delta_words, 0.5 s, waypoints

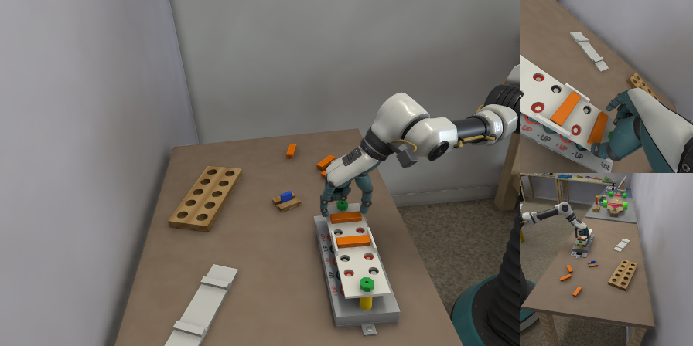R 124 561 688, 0 100 0, -100 0 -3, 42, tips 15 10 125, 15 90 125, 6 44 74, -10 40 66, -22 39 60. Base. Camera 667, -6 55 83, 99 10 0

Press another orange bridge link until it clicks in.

R right 1 down 2 tipaway 0 open 7t500493499i500502500m500500499r500500500l500500500 B500500500
